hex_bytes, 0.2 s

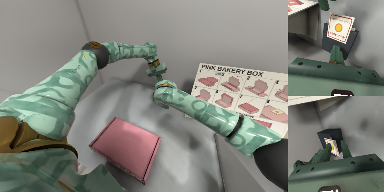R 129 357 402, 26 70 66, -24 71 -66, 30. L 115 341 530, 42 90 -15, -84 44 32, 0. Base. Head 38 40. Camera 454, 0 65 76, 100 0 0

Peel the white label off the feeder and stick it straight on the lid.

80B7AC8D8800800800B907E1837895800800800FF0800800800800800
